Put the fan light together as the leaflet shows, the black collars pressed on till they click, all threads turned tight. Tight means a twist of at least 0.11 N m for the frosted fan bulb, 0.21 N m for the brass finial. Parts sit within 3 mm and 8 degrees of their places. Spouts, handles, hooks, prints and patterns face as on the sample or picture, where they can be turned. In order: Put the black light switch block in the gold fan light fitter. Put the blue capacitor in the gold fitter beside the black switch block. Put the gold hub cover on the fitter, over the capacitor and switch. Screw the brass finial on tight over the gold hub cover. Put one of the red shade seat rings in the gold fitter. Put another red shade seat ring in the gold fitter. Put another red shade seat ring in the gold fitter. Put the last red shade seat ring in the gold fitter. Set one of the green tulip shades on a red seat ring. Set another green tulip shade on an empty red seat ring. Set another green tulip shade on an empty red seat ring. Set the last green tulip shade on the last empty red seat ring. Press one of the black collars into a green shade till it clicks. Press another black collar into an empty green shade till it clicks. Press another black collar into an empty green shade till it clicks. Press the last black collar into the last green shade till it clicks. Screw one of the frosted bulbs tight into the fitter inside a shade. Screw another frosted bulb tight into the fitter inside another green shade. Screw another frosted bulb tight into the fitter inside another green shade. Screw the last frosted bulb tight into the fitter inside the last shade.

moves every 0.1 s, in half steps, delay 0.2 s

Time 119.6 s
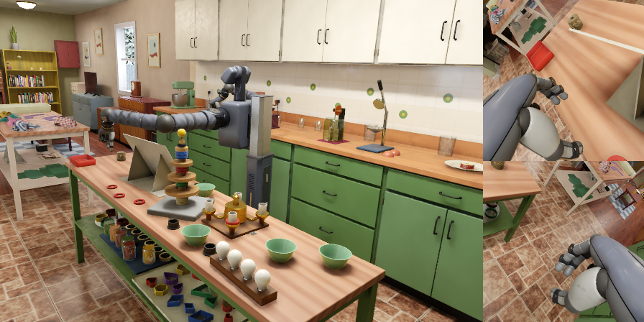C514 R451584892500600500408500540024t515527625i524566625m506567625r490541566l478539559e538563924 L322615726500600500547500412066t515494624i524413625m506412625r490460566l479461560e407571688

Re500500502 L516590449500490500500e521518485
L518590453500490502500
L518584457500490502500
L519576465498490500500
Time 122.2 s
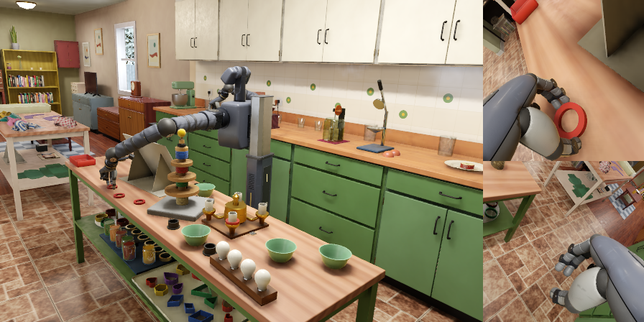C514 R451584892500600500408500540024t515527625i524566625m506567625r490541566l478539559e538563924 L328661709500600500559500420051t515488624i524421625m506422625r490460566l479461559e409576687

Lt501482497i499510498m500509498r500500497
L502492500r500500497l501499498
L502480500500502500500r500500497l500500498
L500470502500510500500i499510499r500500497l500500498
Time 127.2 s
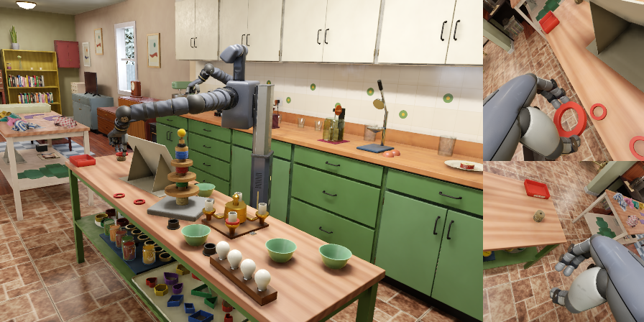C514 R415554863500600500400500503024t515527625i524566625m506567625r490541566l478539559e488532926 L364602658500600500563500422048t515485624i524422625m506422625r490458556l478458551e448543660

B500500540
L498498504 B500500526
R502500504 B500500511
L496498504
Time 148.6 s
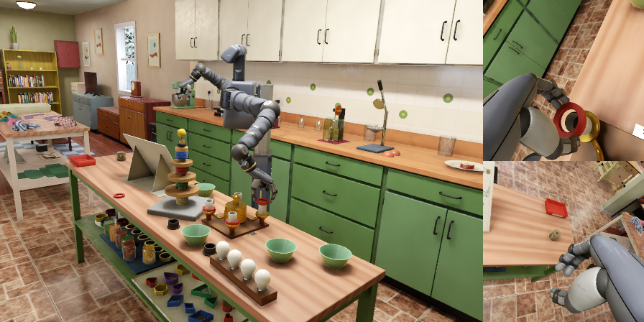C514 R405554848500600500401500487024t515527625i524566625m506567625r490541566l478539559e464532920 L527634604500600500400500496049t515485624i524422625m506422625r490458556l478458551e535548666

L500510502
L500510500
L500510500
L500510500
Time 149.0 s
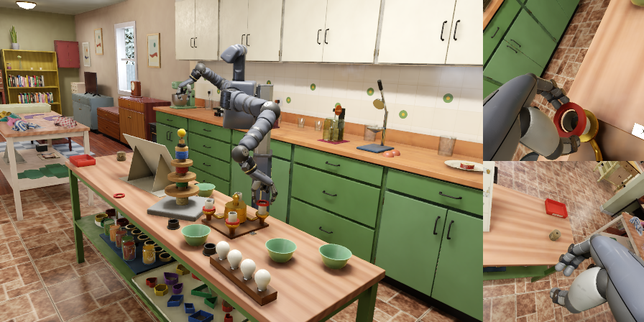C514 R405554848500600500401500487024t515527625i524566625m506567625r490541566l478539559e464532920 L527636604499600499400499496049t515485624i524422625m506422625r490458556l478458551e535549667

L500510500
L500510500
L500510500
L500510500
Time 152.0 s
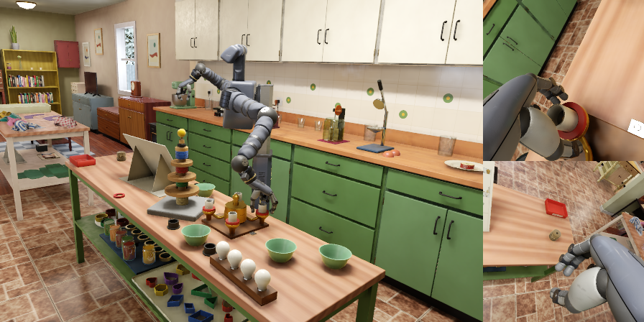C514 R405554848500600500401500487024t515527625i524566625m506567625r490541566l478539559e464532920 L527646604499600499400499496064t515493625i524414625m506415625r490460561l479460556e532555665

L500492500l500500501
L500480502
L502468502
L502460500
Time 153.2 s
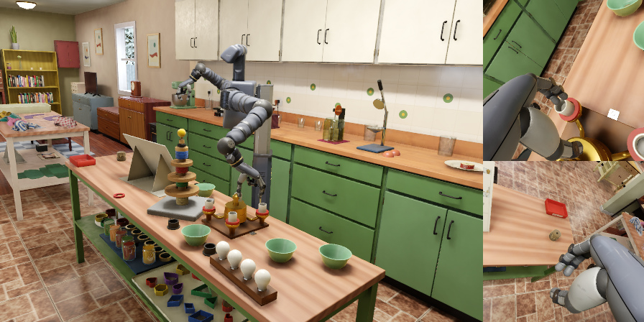C514 R405554848500600500401500487024t515527625i524566625m506567625r490541566l478539559e464532920 L510625596499600500400499497067t515494625i524413625m506412626r490460566l478461559e525546660

L399468476498510500500e433504475
L399468480498512500500
L397470486500512500500
L398472492500514500500
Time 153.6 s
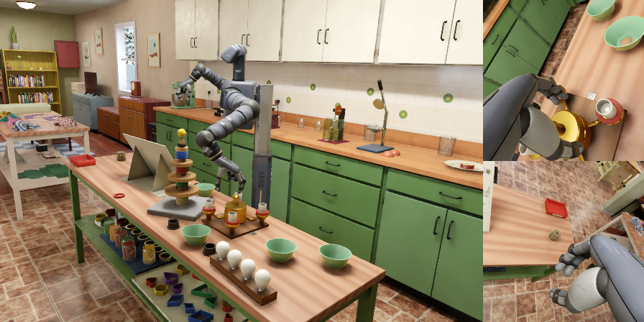C514 R405554848500600500401500487024t515527625i524566625m506567625r490541566l478539559e464532920 L489618590499600499400499503067t515494625i524413625m506412626r490460566l478461559e510546654

L396472498500518500500
L396474504500520500500
L394476510500522500500
L397478516500524500500
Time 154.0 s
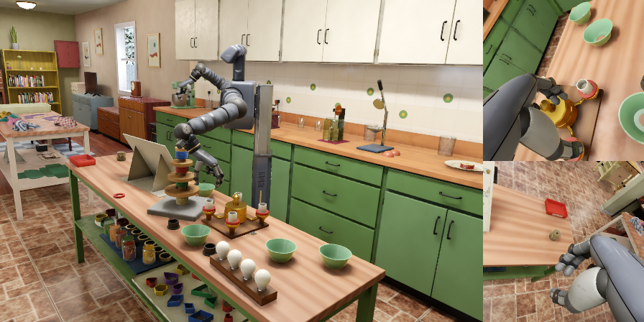C514 R405554848500600500401500487024t515527625i524566625m506567625r490541566l478539559e464532920 L467612588499600500401499514067t515494625i524413625m506412626r490460566l478461559e496545650

L397480524498526500500
L397484530498526500500
L399486536500528500500
L402490542500532500500
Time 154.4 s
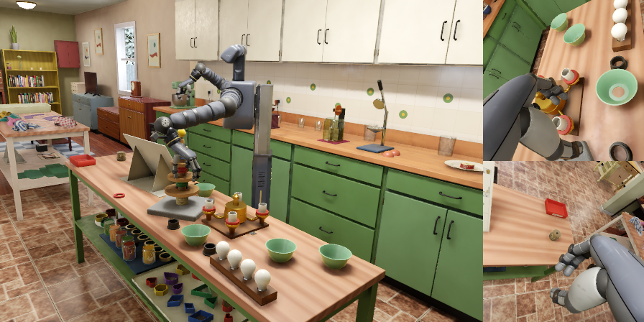C514 R405554848500600500401500487024t515527625i524566625m506567625r490541566l478539559e464532920 L445608592499600499405499532067t515494625i524413625m506412626r490460566l478461559e484544650

L404494548500534500500
L408496552500536500500
L412498556500536500500
L418504557500536500500
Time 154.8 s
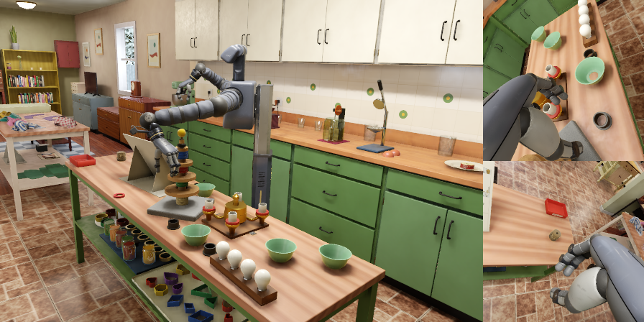C514 R405554848500600500401500487024t515527625i524566625m506567625r490541566l478539559e464532920 L423606601499600500415500553067t515494625i524413625m506412626r490460566l478461559e474544650

L438504545500528500500
L471502521
L494500504502504502500
hold
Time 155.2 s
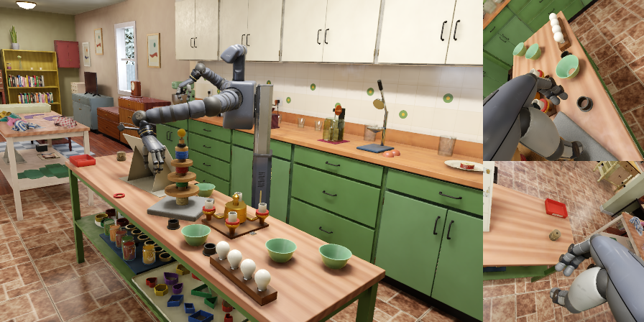C514 R405554848500600500401500487024t515527625i524566625m506567625r490541566l478539559e464532920 L408606612500600500430500571067t515494625i524413625m506412626r490460566l478461559e467544652

hold
L473506523500514500500
L444510548500530500500
L432514561498538500500
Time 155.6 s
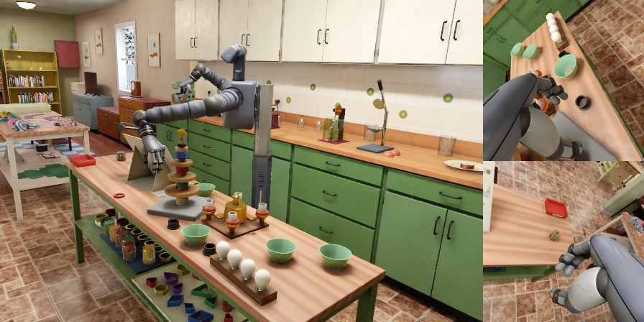C514 R405554848500600500401500487024t515527625i524566625m506567625r490541566l478539559e464532920 L408606612499600500431499572067t515494625i524413625m506412626r490460566l478461559e467544652

L436514559498538500500
L442516556500536500500
L446520554500536500500
L450522552500538500500
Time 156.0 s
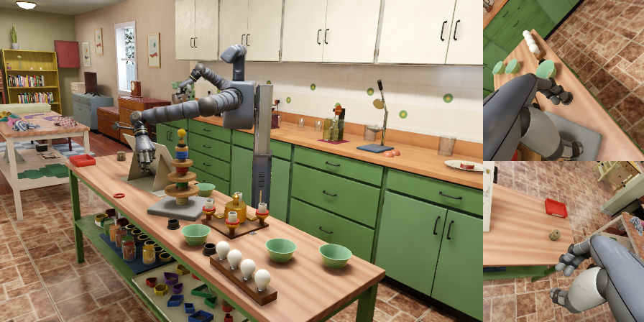C514 R405554849500600500401500487024t515527625i524566625m506567625r490541566l478539559e464532920 L394609624499600500453500588067t515494625i524413625m506412626r490460566l478461559e462544653

L452522552500538500500
L454522552500536500500
L456524550500536500500
L458526550502538500500
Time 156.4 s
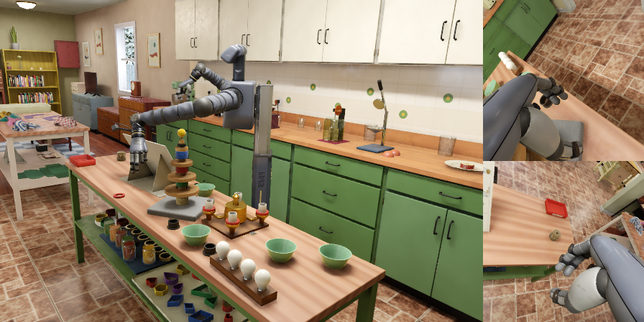C514 R405554848500600500401500487024t515527625i524566625m506567625r490541566l478539559e464532920 L383614635500600500478500598067t515494625i524413625m506412626r490460566l478461559e457545655

L460528548500538500500e478502509
L462528546500536502500e478502509
L462528544500536502500e480504509
L466530543500538500500
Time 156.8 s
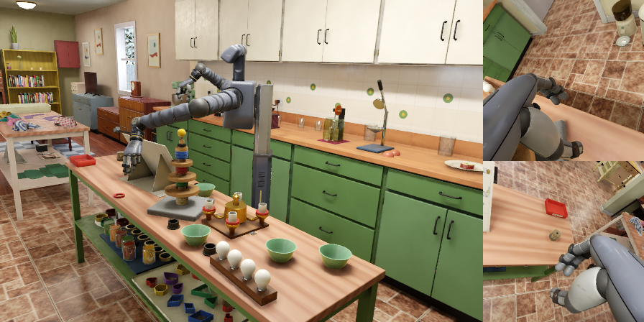C514 R405554848500600500401500487024t515527625i524566625m506567625r490541566l478539559e464532920 L374620646500600500506500600067t515494625i524413625m506412626r490460566l478461559e452547657

L466530543500538500500
L468532541500536500500
L470532539500536500500
L472534539500536502500
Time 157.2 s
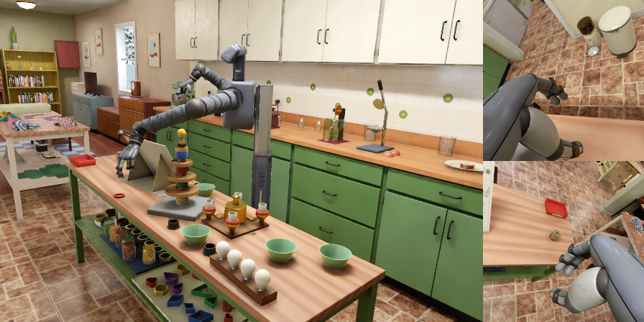C514 R405554848500600500401500487024t515527625i524566625m506567625r490541566l478539559e464532920 L367626655500600500533500594067t515494625i524413625m506412626r490460566l478461559e448548659

L471534537500536502500
L471534535500538500500
L473536535500538500500
L475536533500536500500
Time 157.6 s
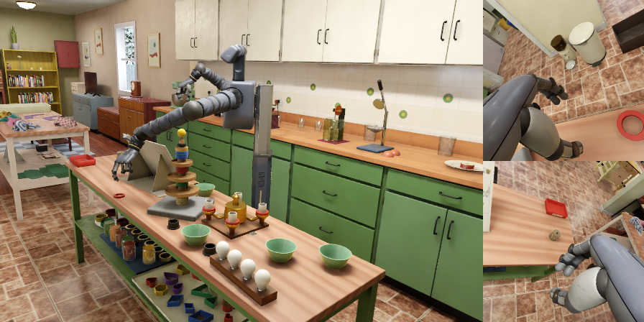C514 R405554848500600500401500487024t515527625i524566625m506567625r490541566l478539559e464532920 L360634663500600500557500582067t515494625i524413625m506412626r490460566l478461559e445551661

L475538531500536500500
L477538529500536502500e482508513
L479540529500536502500
L479538525500536502500
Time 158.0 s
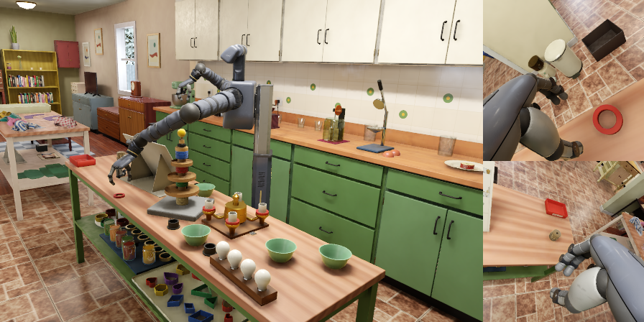C514 R405554848500600500401500487024t515527625i524566625m506567625r490541566l478539559e464532920 L355642670501600500577500563067t515494625i524413625m506412626r490460566l478461559e441554663

L483540521500536500500
L487536517500532500500
L488530512500526500500
L494522506500518500500
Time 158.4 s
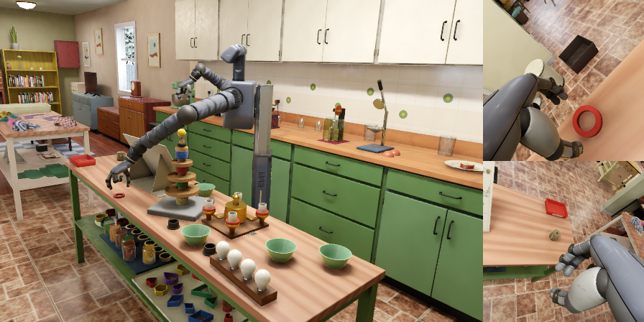C514 R405554848500600500401500487024t515527625i524566625m506567625r490541566l478539559e464532920 L351650675500600499591500541067t515494625i524413625m506412626r490460566l478461559e438557666

L496516504500512500500
hold
hold
hold
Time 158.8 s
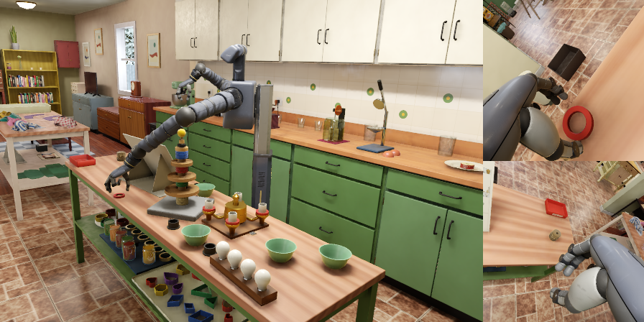C514 R405554848500600500401500487024t515527625i524566625m506567625r490541566l478539559e464532920 L349655677500600500596500529067t515494625i524413625m506412626r490460566l478461559e436559668

L500506500
L502516502
L502522502
L500522502t500497500i500504500m500504500
L500518502t500496500i500505500m500505500
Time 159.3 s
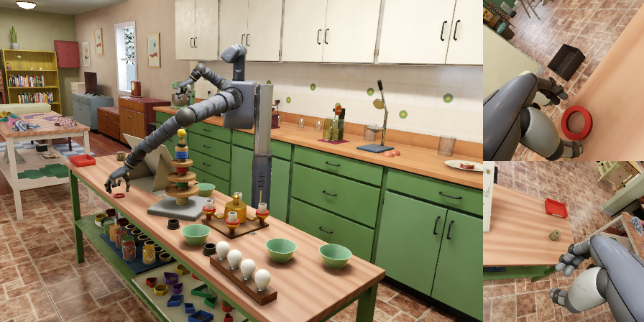C514 R405554848500600500401500487024t515527625i524566625m506567625r490541566l478539559e464532920 L349656677500600500596500529067t515494625i524413625m506412626r490460566l478461559e435560669

L502516500t500496500i500505500m500505500
Lt500496500i500505500m500505500
L500504500t500496500i500505500m500505500
Lt500496500i500505500m500506500
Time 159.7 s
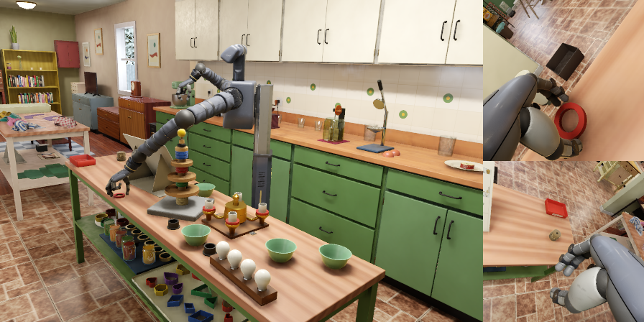C514 R405554848500600500401500487024t515527625i524566625m506567625r490541566l478539559e464532920 L349661677500600500596500529059t515491625i524417625m506416626r490460566l478461559e434563670

Lt500496500i500505500m500506500
L500502500502500500500t500501500i500499500m500506500
Lt500496500i500501500m500502499
Lt500488498i499505499m500504498r500500498l501500498
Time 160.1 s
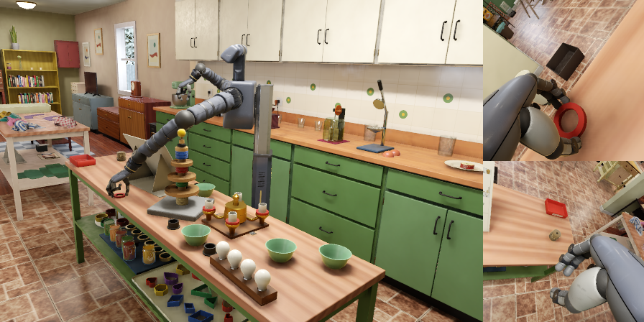C514 R405554848500600500401500487024t515527625i524566625m506567625r490541566l478539559e464532920 L349661677500600499596500529051t515488625i524422626m506422626r490460566l478461559e434563671

Lt501481498i499509499m500507498r500500497
L500498500m500508498r500500497l501500497
L500488500t501482498i499510499m500510498r500500497
L500472502500502500500t501482497r500500497l501500498
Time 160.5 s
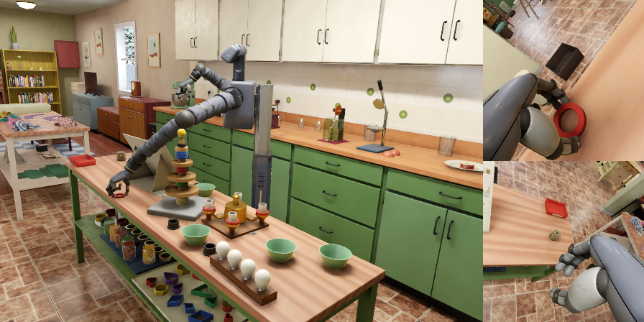C514 R405554848500600500401500487024t515527625i524566625m506567625r490541566l478539559e464532920 L349661677500600500596500529049t515487624i524423625m506423625r490460564l479461558e434563671

L500448504500506500500r500500497l500499498
L502426504500510500500r500500497l500500498e515452475
L502408512500514500500r500499497l500500498
L503400520500518500500
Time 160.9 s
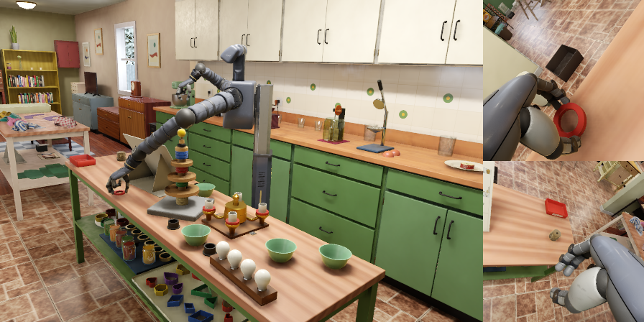C514 R405554848500600500401500487024t515527625i524566625m506567625r490541566l478539559e464532920 L349656678500600500596500527048t515486624i524423626m506423625r490460560l479460555e436560668

L503396528500518500500r500499498l500499498
L503398534500518500500
L506400542500518500500
L508404548500520498500r500499499l500499499e516468487
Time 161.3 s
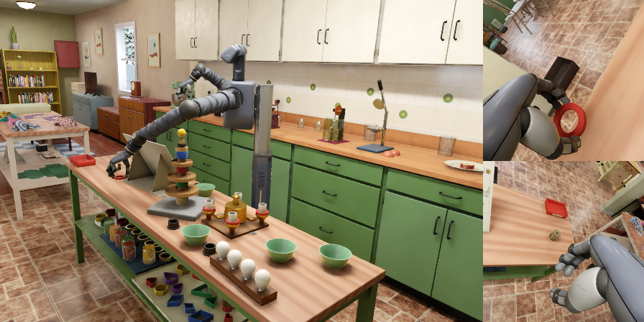C514 R405554848500600500401500487024t515527625i524566625m506567625r490541566l478539559e464532920 L350635681500600500599500516048t515486624i524423626m506423625r490459557l479460552e442549662

L508406554500520498500e514470493
L508412560500520500500e506472498
L511418568502520500500r499498500
L515424573502520500500
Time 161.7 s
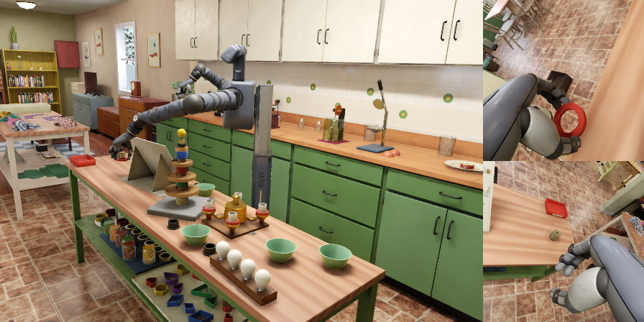C514 R405554848500600500401500487024t515527625i524566625m506567625r490541566l478539559e464532920 L351614691500600500600500502048t515486624i524423626m506423625r490458556l478459551e446542660

L517432581500520500500
L519440587500522500500
L526452593500522498500
L528464597500522498500e475480517
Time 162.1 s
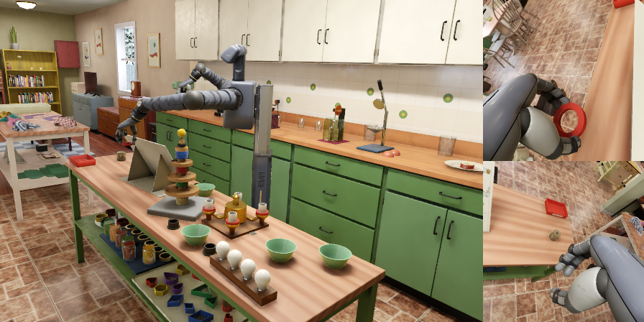C514 R405554848500600500401500487024t515527625i524566625m506567625r490541566l478539559e464532920 L354598707499600500599501487048t515486624i524423626m506423625r490457556l478459551e446538660

L532480601500522500500e473480519
L534492601500524500500
L536504601502524500500
L538514599502524498500
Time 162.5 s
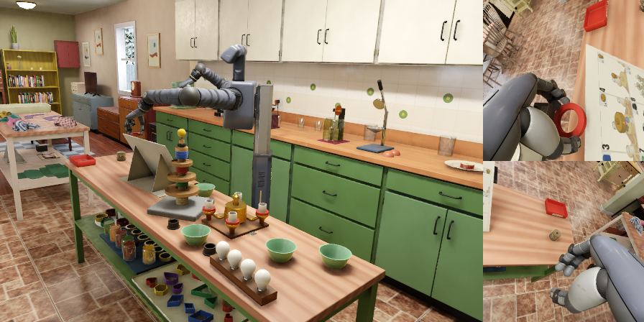C514 R405554848500600500401500487024t515527625i524566625m506567625r490541566l478539559e464533920 L360590727500600500596500471048t515486624i524423626m506423625r490457556l478459551e441534663

L540524596500524498500
L538528597500524500500e455500538
L538534597502526500500e456502540
L538538595502526500500
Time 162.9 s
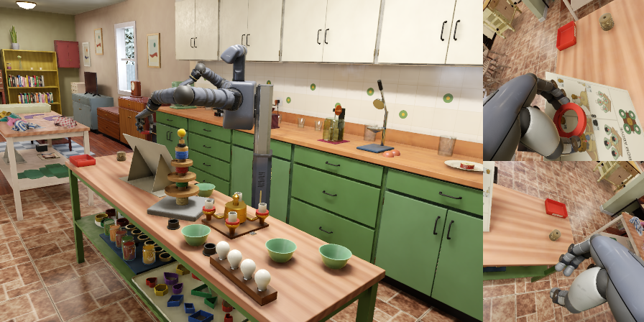C514 R405554848500600500401500487024t515527625i524566625m506567625r490541566l478539559e464533920 L368592748500600500589500454048t515486624i524423626m506423625r490457556l478459551e432534669

L540544591500526500500
L540544589500526500500
L538546589500528500500e456518554
L538548589502528500500e456520564
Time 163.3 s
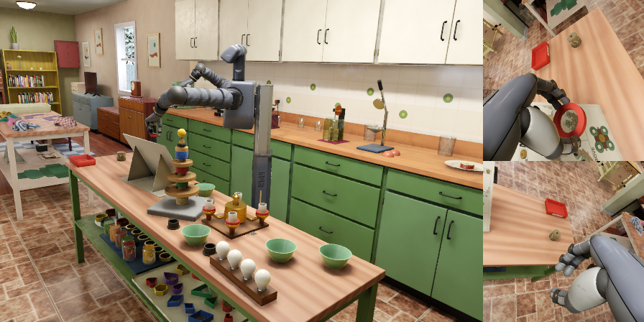C514 R405554848500600500401500487024t515527625i524566625m506567625r490541566l478539559e464532920 L376600769500600500579500438048t515486624i524423626m506423625r490457556l478459551e422536679

L538550589502528500500
L537550587500528500500
L537550587500528502500
L537552585502528502500
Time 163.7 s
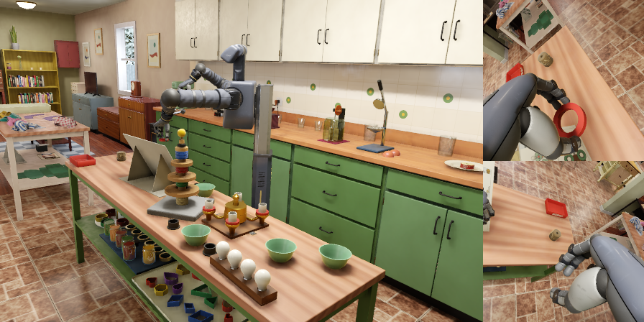C514 R405554848500600500401500487024t515527625i524566625m506567625r490541566l478539559e464532920 L384611788501600500564500423048t515486624i524423626m506423625r490457556l478459551e413541692

L533548577502526500500e477530569
L529540565500524500500e482522561
L522530547500518500500e488512549
L513520530500512500500e493510532
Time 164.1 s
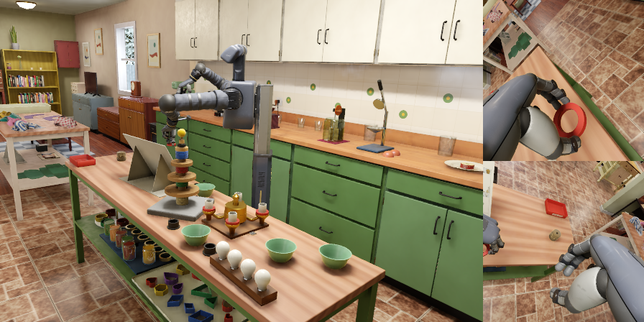C514 R405554848500600500401500487024t515527625i524566625m506567625r490541566l478539559e464532920 L392621806500600500547500412048t515486624i524423626m506423625r490457556l478459551e407548707

L505508514e497506516
hold
hold
hold
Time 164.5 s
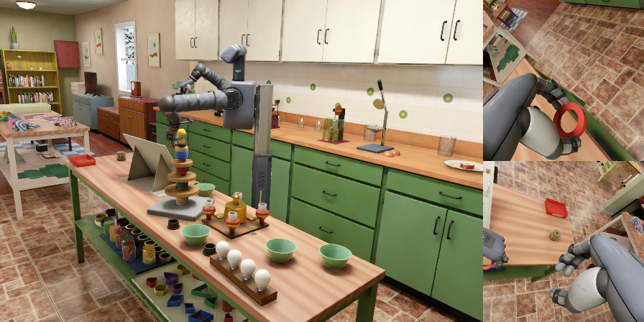C514 R405554849500600500401500487024t515527625i524566625m506567625r490541566l478539559e464533920 L395626813500600499538499408048t515486624i524423626m506423625r490457556l478459551e405550715

hold
B500500494
B500500484
B500500471
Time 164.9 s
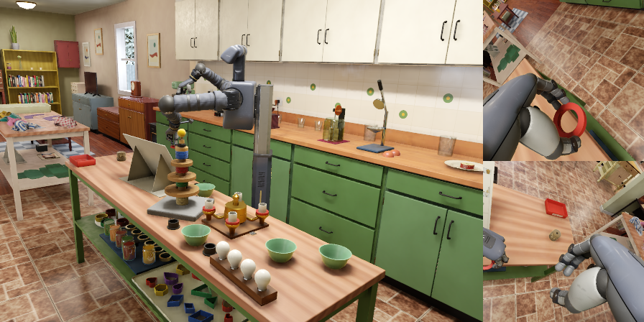C514 R405554848500600500401500487024t515527625i524566625m506567625r490541566l478539559e464533920 L395626813500600500538500408048t515486624i524423626m506423625r490457556l478459551e405550715

R502500504 L502500504 B500500459
B500500449
B500500440
B500500433
